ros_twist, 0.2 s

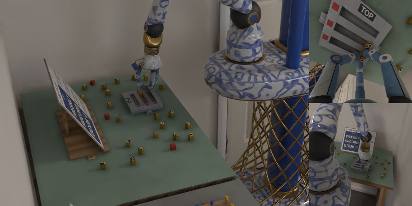R 415 -126 48, 13 -2 -99, 0 -100 2, 13, tips 0 -12 145, 15 6 146, -14 5 146. Base. Camera 915 1582 990, -25 -83 -50, -95 32 -5

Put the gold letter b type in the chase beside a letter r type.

twist: {linear: {x: -0.011, y: 0.000, z: -0.014}, angular: {x: -0.04, y: 0.06, z: 0.00}}
gripper: {position: 0.000}
thumb: {thumb_x: 0.000, thumb_y: 0.000, thumb_z: 0.000}
index: {index_x: 0.000, index_y: 0.000, index_z: 0.000}
middle: {middle_x: 0.000, middle_y: 0.000, middle_z: 0.000}
cmd_vel: {linear: {x: 0.000, y: 0.000}, angular: {z: 0.00}}
